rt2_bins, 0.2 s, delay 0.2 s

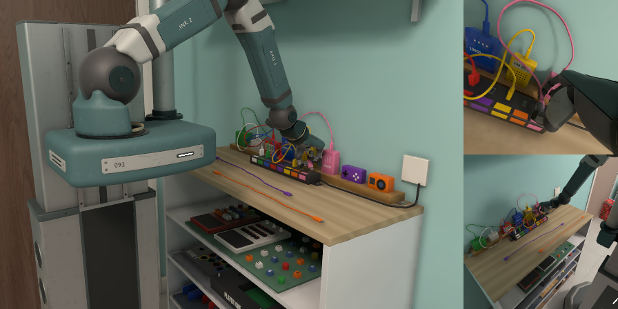R 2 631 44, -22 20 -95, 23 96 14, 2, tips 17 35 105, 21 60 109, 6 45 62. Base. Camera 813 -273 376, -78 58 -24, 60 80 1

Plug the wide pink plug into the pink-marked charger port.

0 128 128 125 128 128 128 255 129 129 128 128 128 127 128 128 128 128 128 128
